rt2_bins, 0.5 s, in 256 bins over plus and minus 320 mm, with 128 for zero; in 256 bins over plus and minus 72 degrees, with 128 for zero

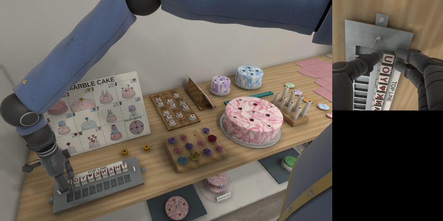R 798 148 894, 1 -1 -100, 88 -47 2, 27, tips 0 -25 177, 15 23 178, -15 24 178. Camera 244 271 1563, 46 -62 -64, -82 -57 -3

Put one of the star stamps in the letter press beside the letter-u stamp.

0 121 108 143 128 128 117 210 128 128 128 128 128 128 128 128 128
